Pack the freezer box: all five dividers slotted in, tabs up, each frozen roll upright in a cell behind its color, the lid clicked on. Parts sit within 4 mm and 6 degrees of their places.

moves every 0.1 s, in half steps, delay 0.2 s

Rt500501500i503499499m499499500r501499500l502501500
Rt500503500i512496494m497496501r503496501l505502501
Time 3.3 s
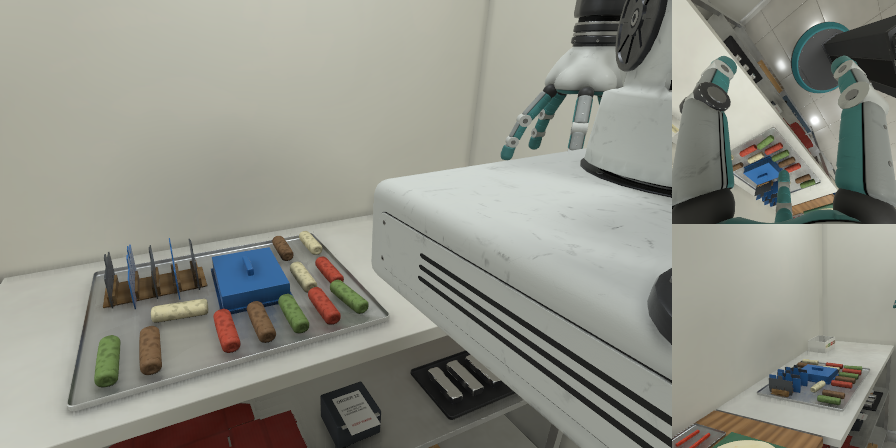C523 R587537403500600500411500455158t500410647i585472647m553573647r447573647l415472647e566408329

Rt500524507i513496493m491487505r509487505l515505505
Rt500524506i511496493m491487504r509487504l515505504
Rt500524505i510497493m491487503r509487503l515505503
Rt500525502i510497493m491487502r509487502l515505502
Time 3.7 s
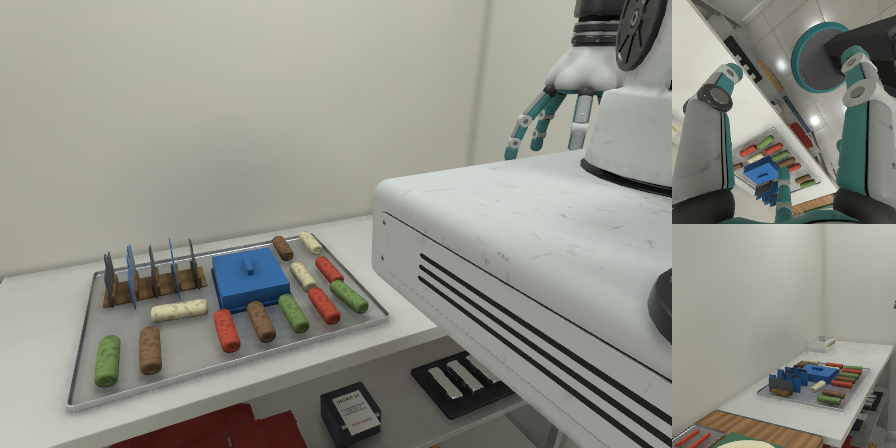C523 R587537403500600500411500455142t500424651i596469641m547565649r453565649l424475649e566408329

Rt500525500i510497492m491487501r509487501l515505501
Rt500524499i508497493m491487501r509487501l515505501
Rt500524496m491488500r509488500l515505500
Rt500520495i503499497m491488499r509488499l515505499
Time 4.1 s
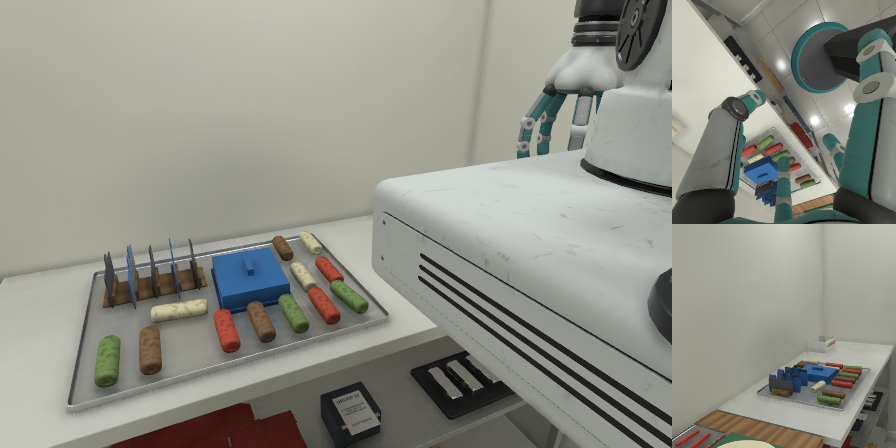C523 R587537403500600500411500455101t500452654i606465634m538551652r462551652l440481652e566408329

Rt500514495m491488499r509488499l515505499
Rt500508496m491489498r509489498l514505497
Rm492490498r508490498l514505497
Rm493490498r507490498l514504496
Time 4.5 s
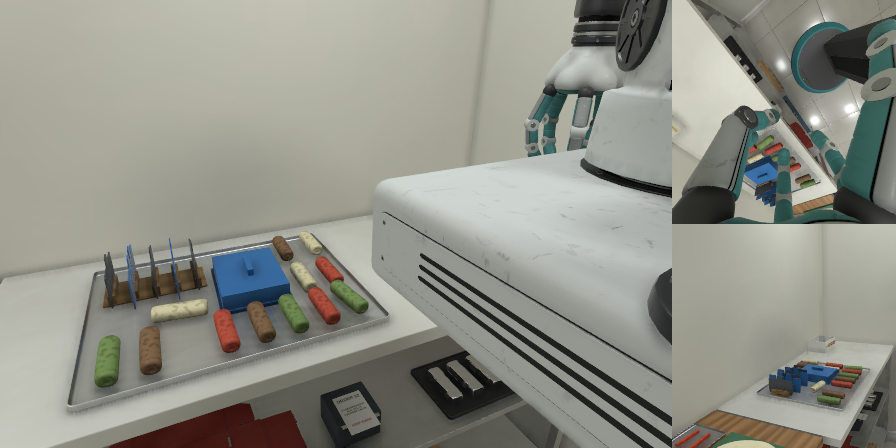C523 R587537403500600500411500455059t500478649i611464629m527537651r473537651l458486651e566408329

Rm494491498r506491498l514504495 B503497500
Rm494492498r506492498l513504495 B511489498
Rm494492498r506492498l513504494 B521479497
R504502510m494492498r506492498l513504493 B530470496
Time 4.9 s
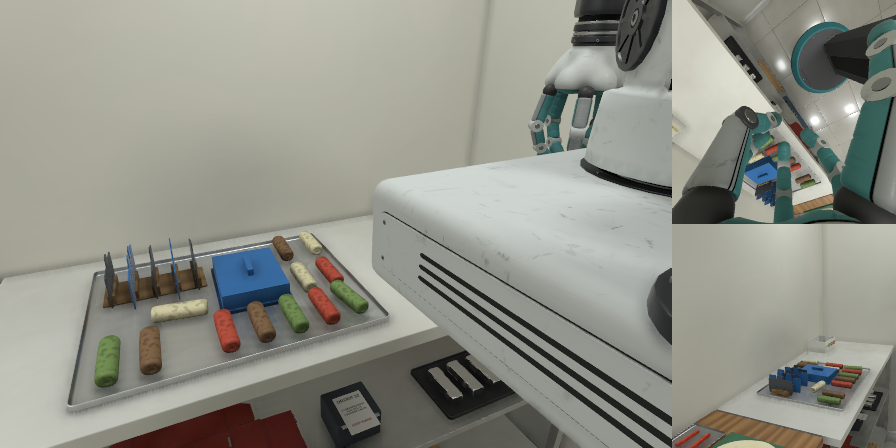C523 R587537403500600500411500455035t500482647i611464630m517524649r483524649l477492646e566408330

Rl512504493 B537463495
Rm498497499r502497499l512504492 B541459494
Rl511504492 B541459494
Rl511504491 B538462494
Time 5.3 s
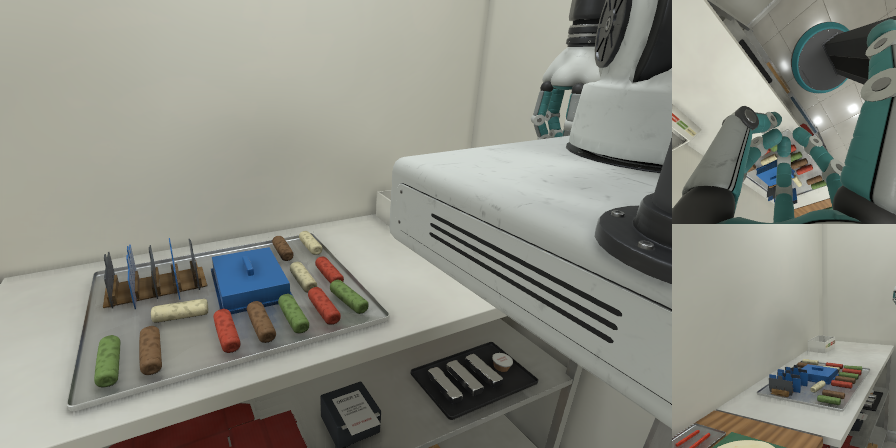C523 R595537423500600500410500456021t500482647i611464630m511515647r489515647l492497638e572408347

Rl510503491 B532467495
Rl510503490 B524475497
Rl509503490 B514486498
Rl508503489
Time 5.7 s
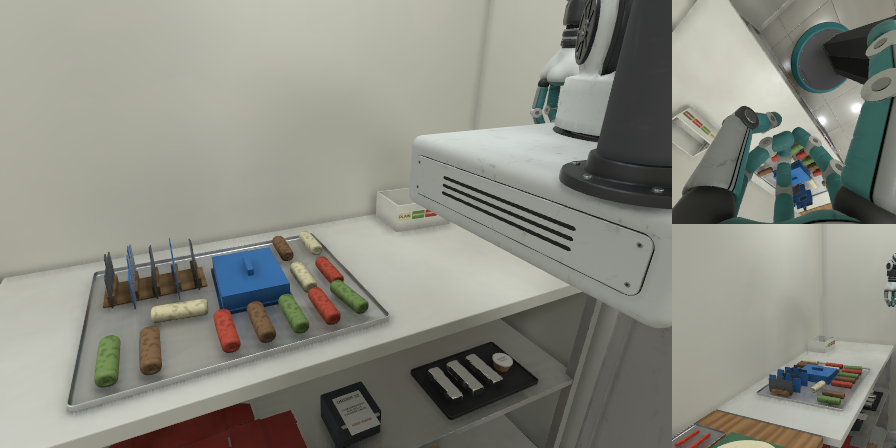C523 R603537443500600500409500458021t500482647i611464630m511515647r489515647l503501629e580407369

Rl508503489
Rl507502489
Rl507502489
Rl505501490
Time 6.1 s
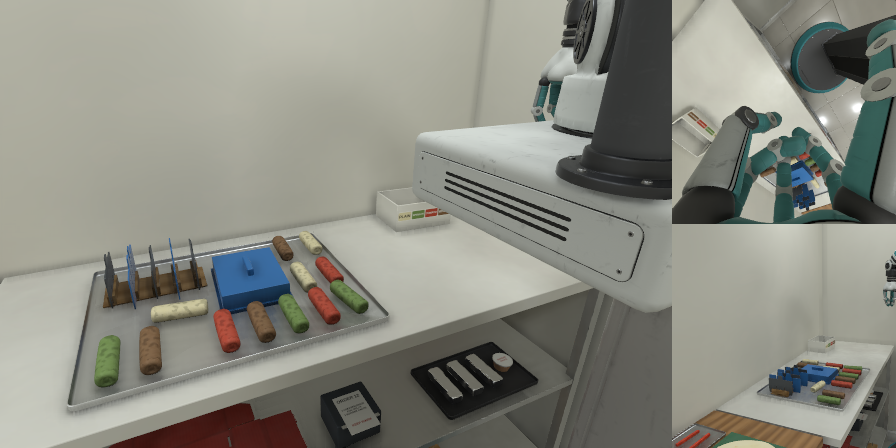C523 R605537446500600500409500458021t500482647i611464630m511515647r489515647l515505615e582407373

Rl503501492
Rl501500494
Rl500500494
Rl500500495
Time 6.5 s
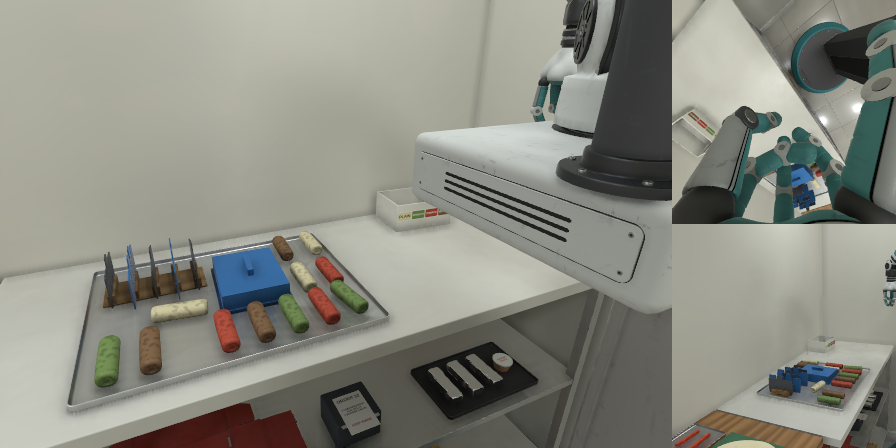C523 R605537447500600500409500458021t500482647i611464630m511515647r489515647l520507604e582408373

Rl500500495
Rl500500495
R502510501l499500495e500510500
R500524500e500524500
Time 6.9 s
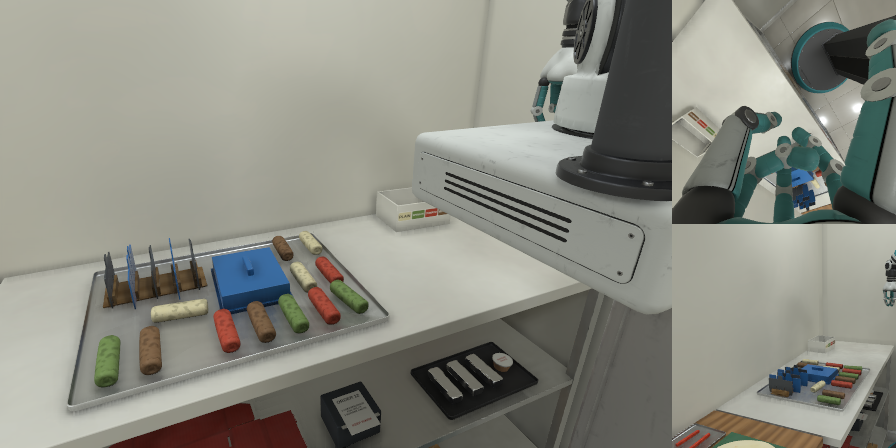C523 R605537446500600500409500458021t500482647i611464630m511515647r489515647l521506597e582408373

R500536500e500536500
R501546498e500540504
R503550499e502542507
R502546501e500542504
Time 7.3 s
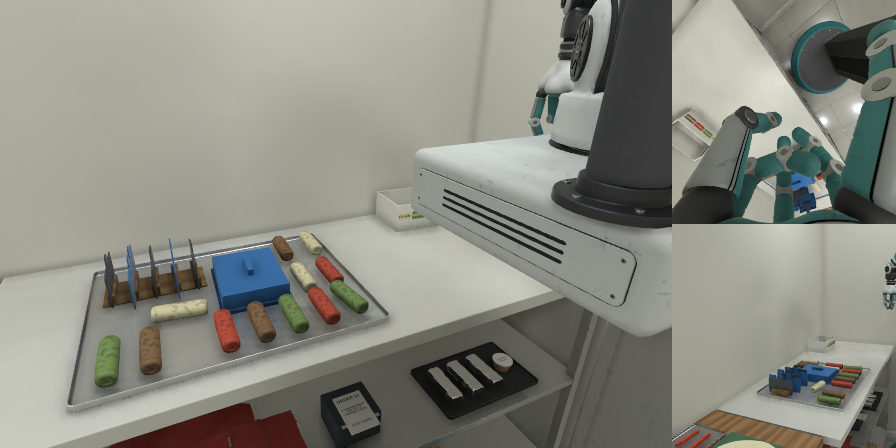C523 R605543447500600500409500458021t500482647i611464630m511515647r489515647l520506593e582412374

R500540500e500542500
R500536500e499540497
R500538500e500540500
R500540500e500540500
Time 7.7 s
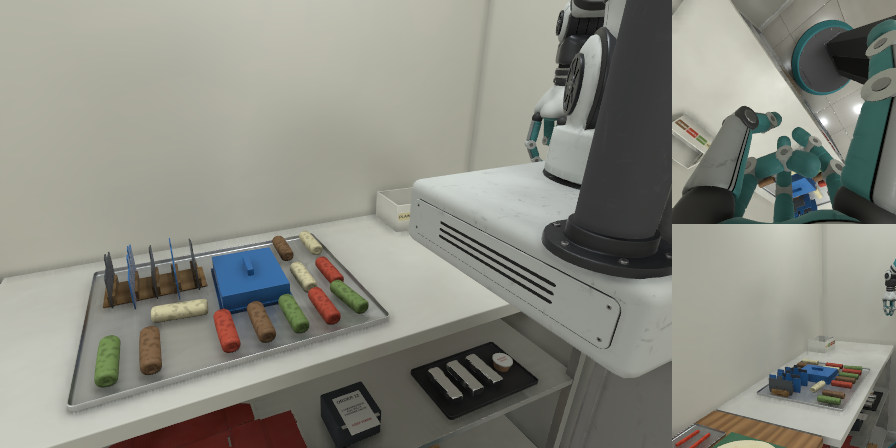C523 R605554447500600500409500458021t500482647i611464630m511515647r489515647l520506593e582422375

R501538498e499540497
R503536499e499540497
R502534501e500540496
R500524500e497538490
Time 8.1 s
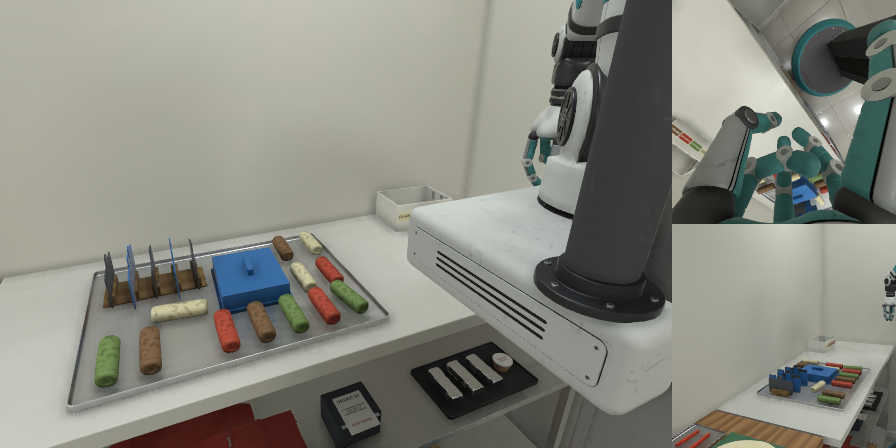C523 R605562446500600500409500458021t500482647i611464630m511515647r489515647l520506593e582430375

R501510498e497520490
hold
hold
hold
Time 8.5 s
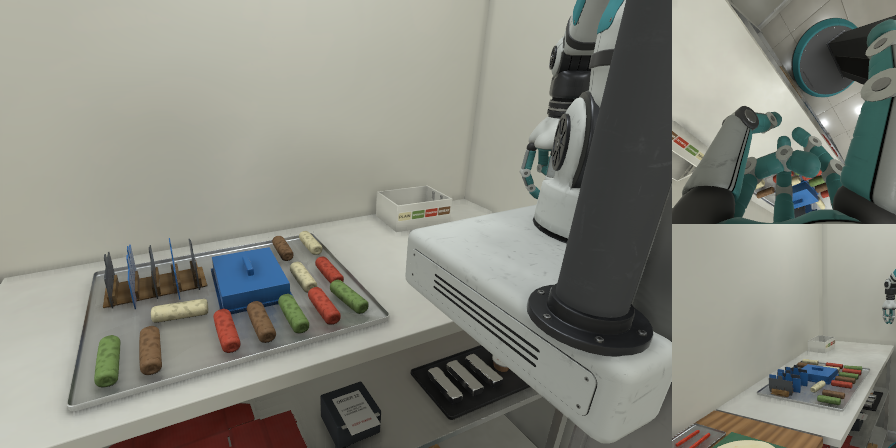C523 R605567446500600500409500458021t500482647i611464630m511515647r489515647l520506593e582438373

hold
R492504516500508500500
R482508536500518500500
R472514562500530500500
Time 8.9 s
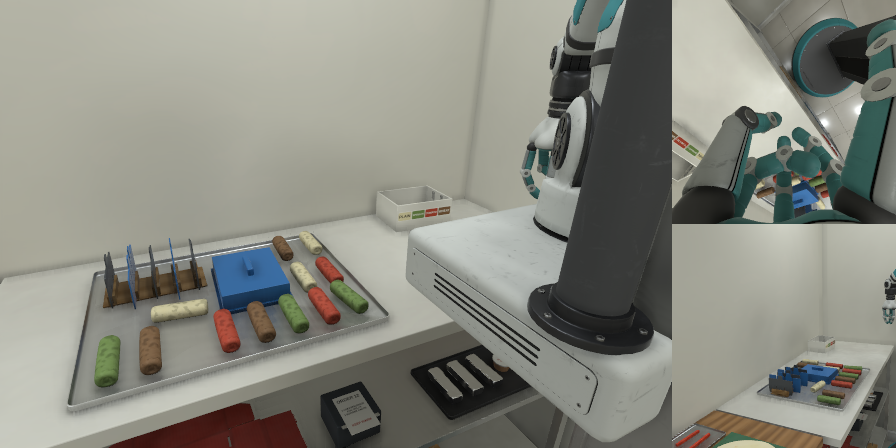C523 R605567447500600500409500459021t500482647i611464630m511515647r489515647l520506593e582437373

R462518584500542500500
R455522598500550500500
R452522606502552501500
R451522608502554501500
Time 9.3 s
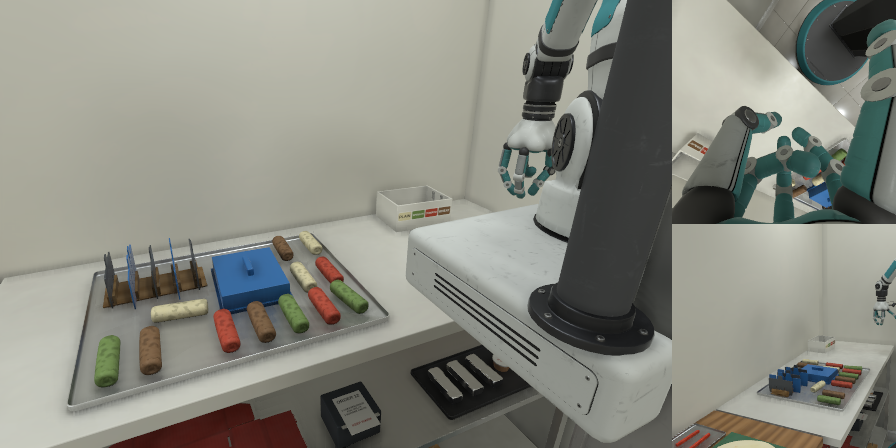C523 R598570462500600499401500484021t500482647i611464630m511515647r489515647l520506593e584439386

R449524607502556501500
R449524607502554501500
R451522608502554501500
R452522606502554501500
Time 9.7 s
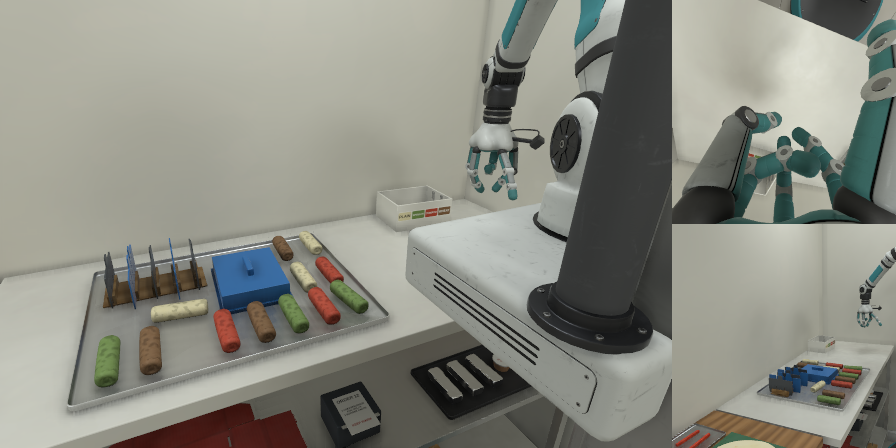C523 R586576486501600499403501526021t500482647i611464630m511515647r489515647l520506593e583446407

R452522606502554501500
R452520606502556501500
R450522605502556501500
R450522605504554501500
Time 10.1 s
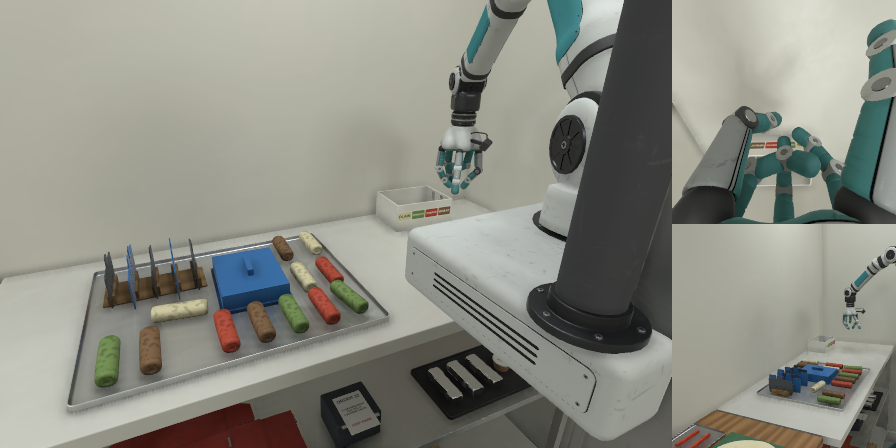C523 R575581511501600499422501563021t500482647i611464630m511515647r489515647l520506593e579458425

R452524604504552501500
R459530591502544501500
R465538577502534501500
R474544557502520501500
